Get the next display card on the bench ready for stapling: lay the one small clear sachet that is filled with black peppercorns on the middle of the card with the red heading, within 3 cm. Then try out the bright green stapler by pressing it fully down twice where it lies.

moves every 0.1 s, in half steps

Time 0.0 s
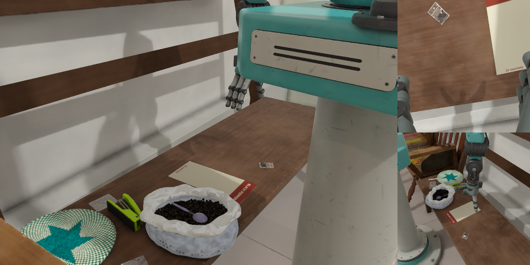C525 R533579481500600500428500430106t500436622i519562623m500562623r481562623

hold
Ri500502499r500502499
Ri500509496r500509496
Ri500512494r500512494
Ri500520488r500520488
hold
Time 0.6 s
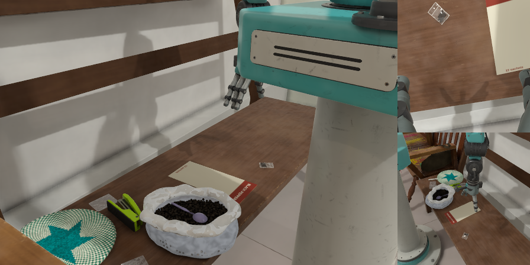C525 R533579481500600500428500430106t500436622i519574618m500562623r481574618

Ri500512491r500512491
Ri500505496r500505496
Ri500503497r500503497
hold
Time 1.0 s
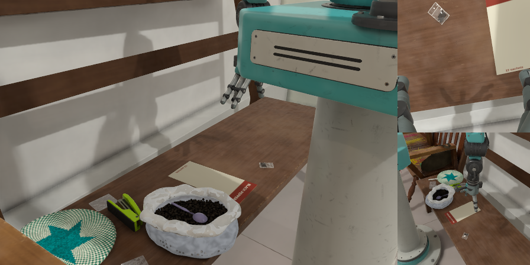C525 R533579481500600500428500430106t500436622i519585609m500562623r481585609

R503504500500498500500t500504500m500496500
R504512501500496500500t500507500m500493500
R509520501500492500500t500510500m500490500
R512524501500486500500t500511500m500490500
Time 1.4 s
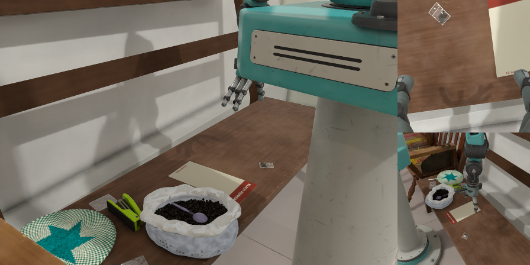C525 R535582481500600500431500428098t500442622i519586608m500555624r481586608

R514532501500480500500t500510499m500489499
R518538503500476500500t500508499m500489499
R522544504500476500500t500506500m500489500
R525552503500476500500t500506500m500490500
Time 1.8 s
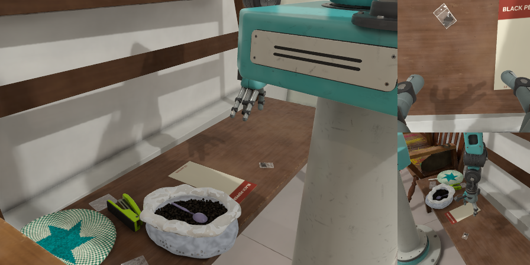C525 R539591482500600500446500416074t500453622i519586608m500541623r481586608

R524558500500476500500t500506500m500489500
R526560502500476500500t500508500m500495500
R525560503500476500500t500509500m500495500
R525560503500474500500t500509500m500496500
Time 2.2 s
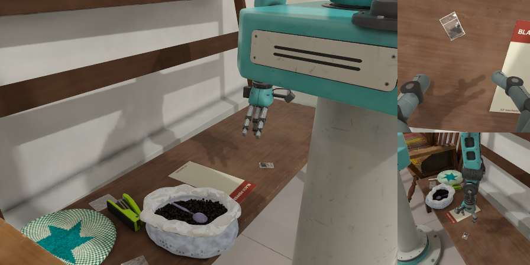C525 R544603482500600500460500408060t500459622i519586608m500534623r481586608

R523560502500474500500t500508500
R520556503500476500500t500497500m500498500
R516552502501476498500t500504500i500498502m500487498r500498502
R512546501503476500500t500501499i500501500m500499500r500501500
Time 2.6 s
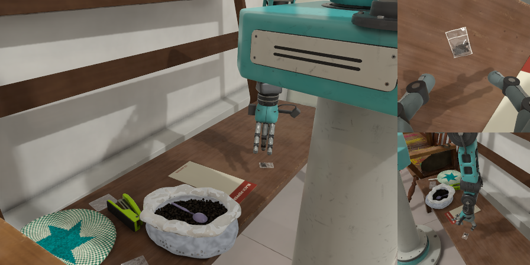C525 R549616483500600500479500402052t500463622i519586609m500529623r481586609

R509540501502478501500t500504499
R506532502500480500500t500504500
R503526500500484500500
R501520498500490500500
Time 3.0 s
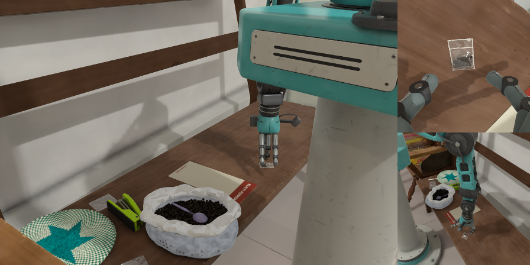C525 R550624483500600500495500400047t500467622i519585609m500529623r481585609

R500512500
Rt500501500
hold
hold
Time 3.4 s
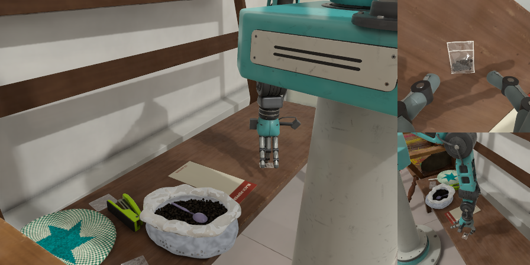C525 R550625483500600500495500400047t500468622i519585609m500530623r481585609

R500512500
R500526503
R500532503
R499530502
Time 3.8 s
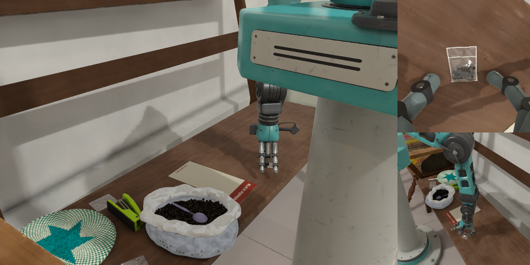C525 R550630483500600500495500400047t500468622i519585609m500530623r481585609

R500522500
R500516500
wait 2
R501504498t500501500i500501499m500498500r500501499
R501500498t500505500m500495500
hold
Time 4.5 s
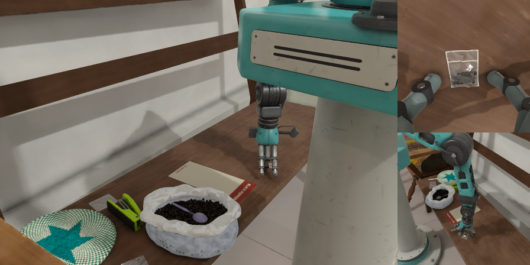C525 R550632484500600500495500400045t500470622i519585610m500530623r481585610

R500500500m500495500
Rt500505500m500496500
Rt500505500m500496500
Rt500505500m500496500
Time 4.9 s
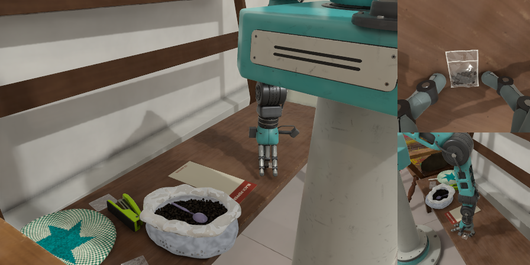C525 R550632484500600500495500400034t500475622i519585610m500524623r481585610

Rt500505500m500496500
Rt500505500m500496500
Rt500505500m500496500
Rt500501500m500500501
Rt500503499i500501499m500495499r500501499
Rt500504499i500498502m500493498r500498502
Rt500506499i500496503m500492498r500496503
R500498500i500496503r500496503
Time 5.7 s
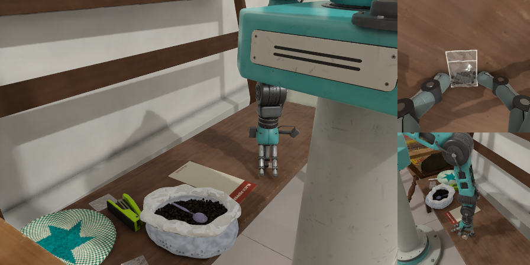C525 R550632483500600500495500400026t500479622i519582612m500520623r481582612

R500488500i500497503r500497503
R497476500i500496503r500496503
R489464495500504500500m500493498
R477456488500512500500i500499501r500499501
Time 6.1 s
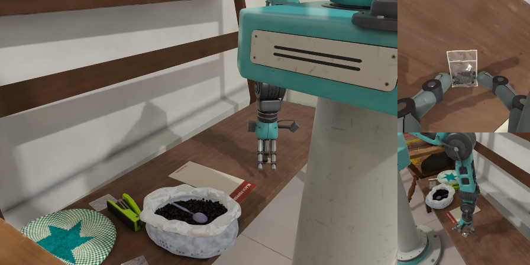C525 R548625483500600500493500400025t500480622i519576617m500519623r481576617

R455458480500520500500
R434464469500528500500
R415476460500530500500
R407488457498530499500
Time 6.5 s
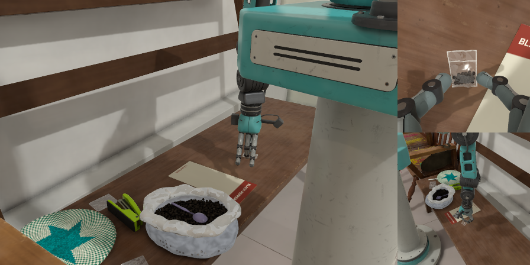C525 R533619475500600500473500404024t500480622i519579615m500519623r481579615

R403498454498530499500
R405508453500532500500
R415520458500532500500
R429528465500530500500
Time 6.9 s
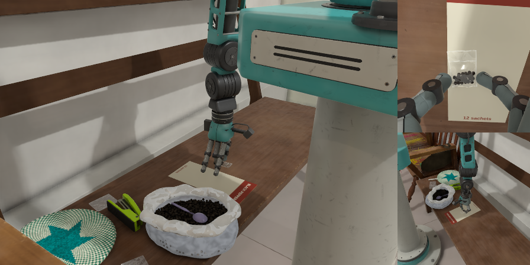C525 R513622466501600500451500413024t500480622i519579615m500519623r481579615

R447536474502524501500
R469542485500516503500
R486538495499508502500
R496528499
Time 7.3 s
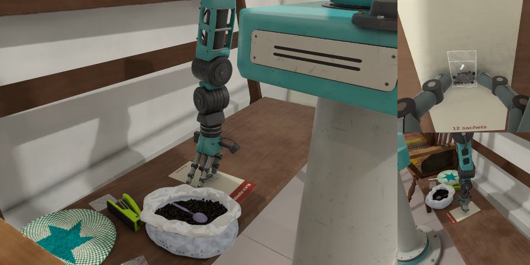C525 R507630463500600500442500419024t500480622i519579615m500519623r481579615

R500514500
hold
hold
R500502500t500503499m500496499
R500504500t500501500m500499500
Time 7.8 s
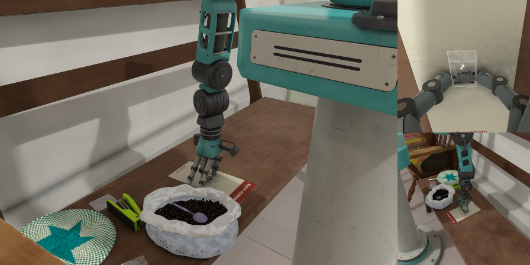C525 R507631463500600500442500419024t500480622i519579615m500519623r481579615

R500500500t500499500m500501500
R500494500
R500484500t500499500m500501500
R498472499t500499500
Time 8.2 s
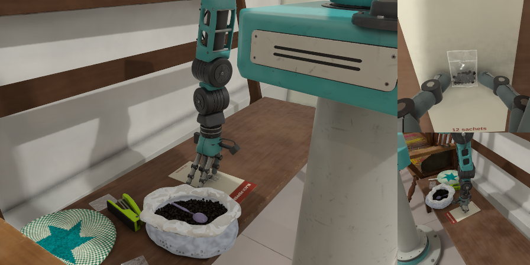C525 R507629463500600500442500419027t500479622i519579615m500521623r481579615

R494454498t500496500m500503500
R489436495t500492500i500502498m500507500r500502498
R473426486500504500500t500490500i500505496m500510500r500505496
R453424476500506500500t500488500i500504497m500512500r500504497
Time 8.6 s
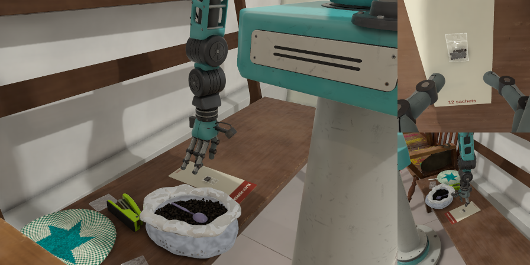C525 R502614460500600500441500420041t500472622i519580614m500528623r481580614

R434434465500508500500t500488499m500512500
R422454458500508500500t500487499i500504497m500512500r500504497
R414472452498510499500t500487500i500504497m500512500r500504497
R410486450498510499500m500508500
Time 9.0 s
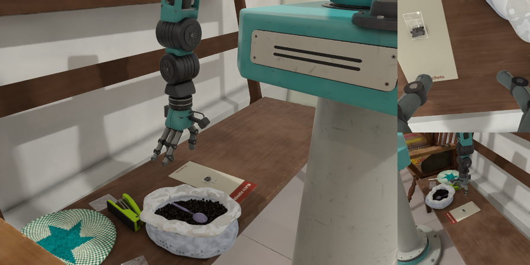C525 R485605450500600500435500424068t500458622i519584610m500542623r481584610

R406494449500510500500t500494500
R405500451500510500500
R406506449500510500500i500501499r500501499
R410512450500510500500
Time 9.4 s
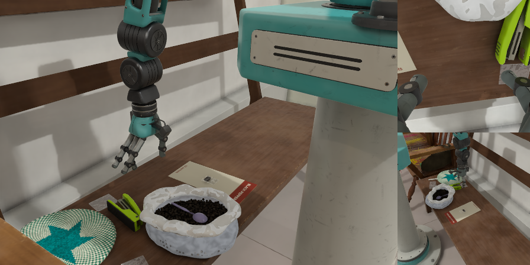C525 R464606439500600500430500429074t500455622i519586609m500544623r481586609

R414524452500510500500
R420536457502510501500
R440548466502508501500
R464552479499506502500
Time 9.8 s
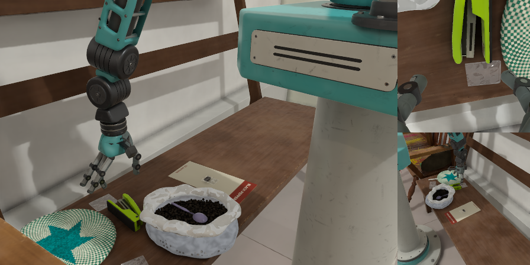C525 R448614430501600500425501434075t500455622i519586608m500544623r481586608

R483546490
R494534498
R500518500
hold
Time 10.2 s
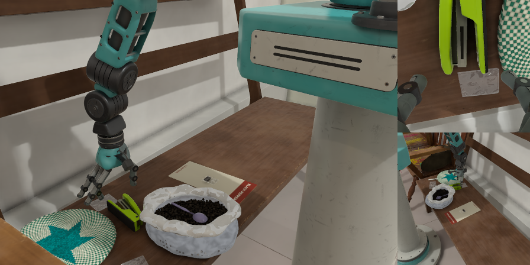C525 R447620430500600500424500435075t500455622i519586608m500544623r481586608

hold
hold
R497512500
R494524498
R497530498
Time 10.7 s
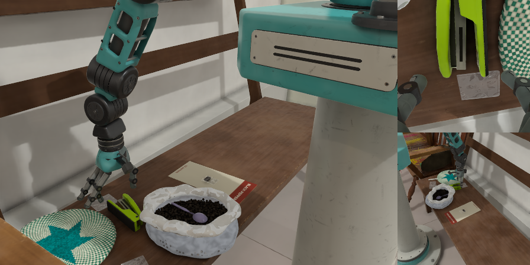C525 R446623429500600500424500435075t500455622i519586608m500544623r481586608

R498532499500498500500
R500526500
R500520500
hold
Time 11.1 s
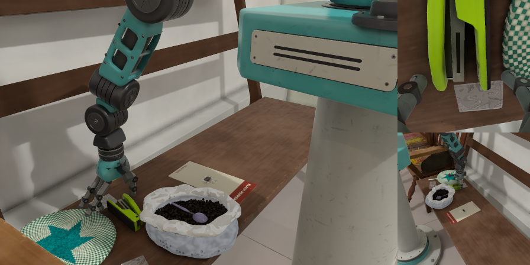C525 R446629429500600500425500434075t500455622i519586608m500544623r481586608

hold
R500500500
hold
Rt500502500m500498500
Rt500505500m500495500
Rt500509500m500492500
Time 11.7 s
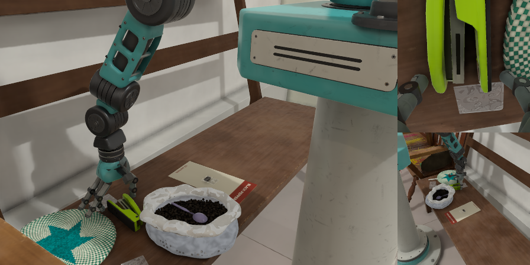C525 R446629429500600500425500434070t500457622i519586608m500541623r481586608

Rt500511500m500489500
Rm500488500
Rt500506500m500488500
Rt500505500m500488500
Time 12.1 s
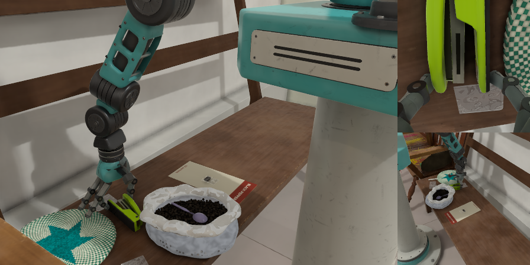C525 R446629429500600500425500434049t500465622i519586608m500529623r481586608

Rt500505500m500488500
Rt500507500m500488500
Rt500509500m500498500
Rt500511500m500502500
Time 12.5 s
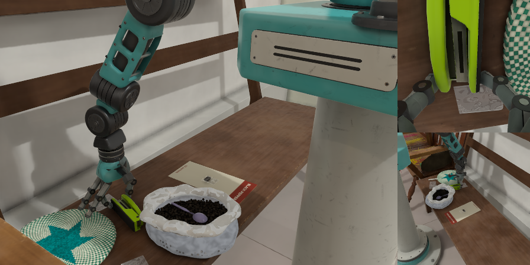C525 R446629429500600500425500434036t500471622i519586608m500522624r481586608

Rt500505499i500499501m500490497r500499501
Rt500513496i500496504m500471488r500496504
Rt500521492i500495504m500457476r500495504
Rt500526490i500495504m500459475r500495504
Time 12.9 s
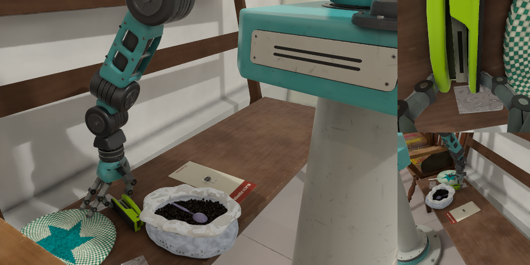C525 R446629429500600500425500434032t500471622i519582612m500518623r481582612

Rt500529489i500495504m500460476r500495504
Ri500495504r500495504
Ri500494504r500494504
Ri500494504r500494504
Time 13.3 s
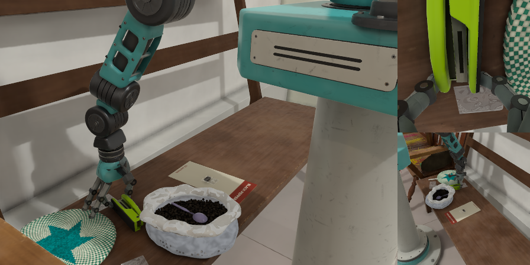C525 R446629429500600500425500434032t500472622i519576616m500518623r481576616

Rt500522493i500497502m500468484r500497502
Rt500508498i500502499m500488496r500502499
R502500501t500499500i500504498m500499500r500504498
Rm500501500
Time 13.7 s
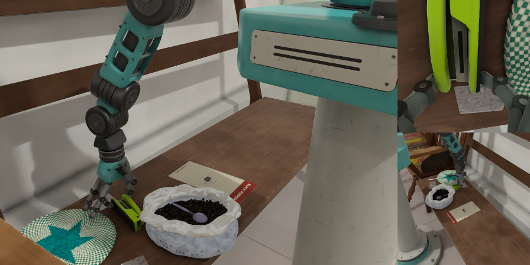C525 R446629429500600500425500434035t500470622i519578615m500520623r481578615

Rt500499500
R500500500500502500500
R500500500500504500500t500497500m500502500
R502500501500506500500t500493500i500503497m500508499r500503497
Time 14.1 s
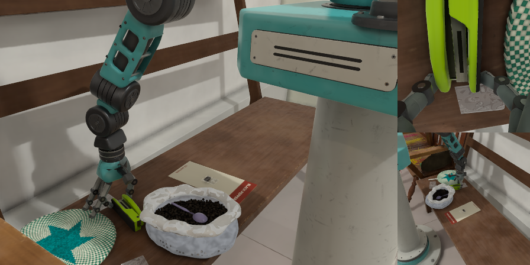C525 R447629429500600500424500435038t500469622i519577616m500522624r481577616

R503500502500508500500t500489500m500515499
R505500504500508500500t500490500i500504497m500514500r500504497
R505500504500508500500i500510492m500509500r500510492
R506500502500510500500t500497500i500509492r500509492
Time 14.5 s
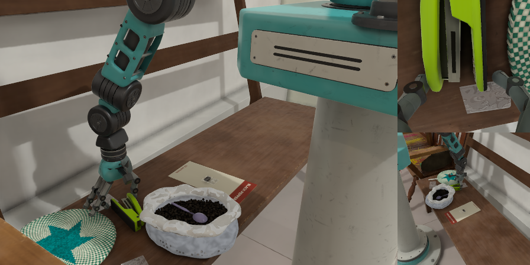C525 R447629430500600500420500441062t500459622i519581613m500535623r481581613

R506500502501510498500t500500499i500506495r500506495
R505500504501508498500t500501500i500503497r500503497
R503500502500508500500t500502500
Rt500503500
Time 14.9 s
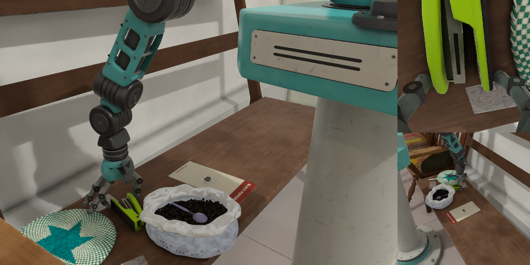C525 R449629431500600500416500446061t500460622i519586609m500536623r481586609

hold
hold
Rm500496500
Rt500504500m500493500
Rt500507500m500490500
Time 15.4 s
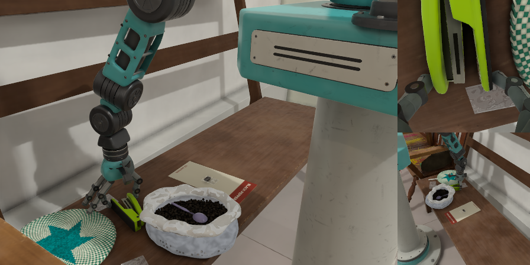C525 R449629431500600500416500446054t500463622i519586608m500532623r481586608

Rt500510500m500489500
Rt500511500m500488500
Rt500511500m500488500
Rt500512500m500501500
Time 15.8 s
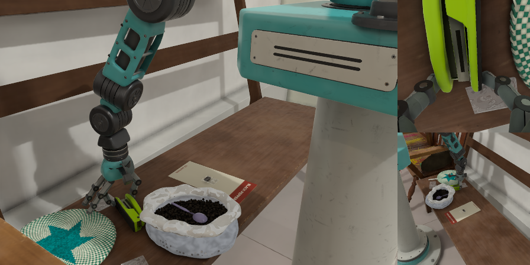C525 R449629431500600500416500446035t500472622i519586608m500522624r481586608

Rt500504499m500493498
Rt500513496i500497503m500476490r500497503
Rt500521491i500495504m500460479r500495504
Rt500526489i500495504m500459476r500495504
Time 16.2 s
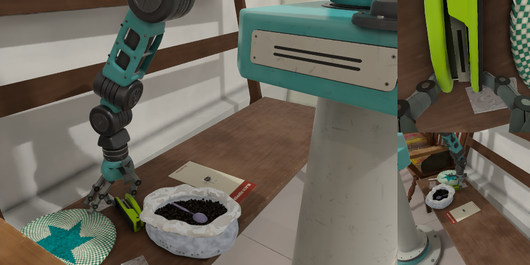C525 R449629431500600500416500446032t500474622i519583611m500521623r481583611

Rt500528488i500495504m500460477r500495504
Ri500495504m500461478r500495504
Rt500527489i500495504r500495504
Ri500494504r500494504
Ri500494504r500494504
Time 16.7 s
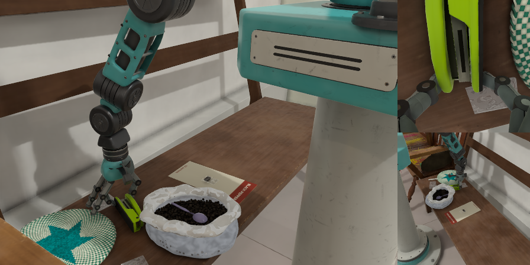C525 R449629431500600500416500446032t500475621i519576617m500521623r481576617

R502500501t500514496i500499501m500478492r500499501
Rt500501500i500503498m500499500r500503498
Rt500499500m500501500
hold
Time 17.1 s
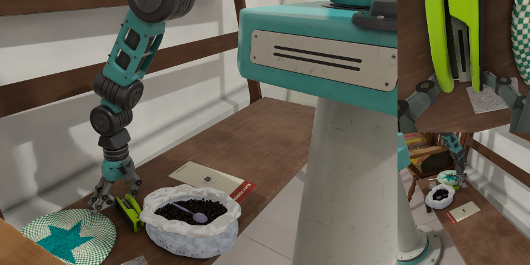C525 R449629431500600500416500446035t500473622i519576617m500523623r481576617

R502500501t500499500i500501499r500501499
Rt500499500i500501499m500500499r500501499
R502500501t500495500i500501499m500504500r500501499
R503500502t500491500i500510493m500510500r500510493
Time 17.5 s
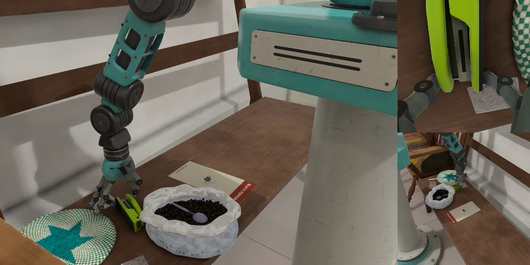C525 R449629431500600500416500446038t500471622i519573619m500525623r481573619

Rt500488500m500513500
R502500504t500488500i500509493m500513500r500509493
Rt500488500m500512500
R502500501t500488500i500503497m500512500r500503497
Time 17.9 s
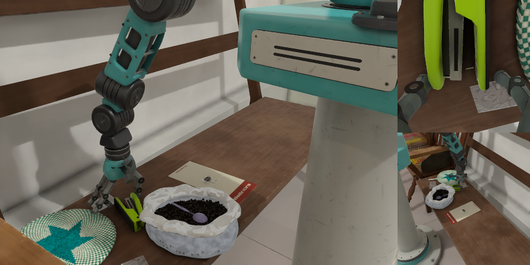C525 R449629432500600500416500446064t500459622i519580614m500539623r481580614

R502492501i500504497r500504497
R502478501t500495500
R500462500i500503497r500503497
R500448500i500503497r500503497
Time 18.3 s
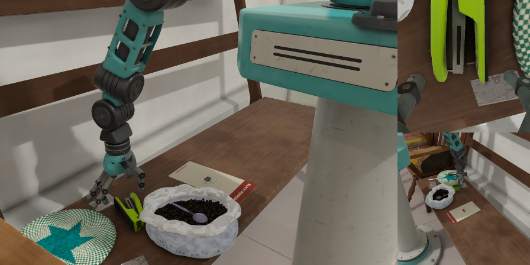C525 R450625432500600500416500446080t500452622i519582612m500547623r481582612

R500434500i500504496r500504496
R500422500
R500422500
R500430500
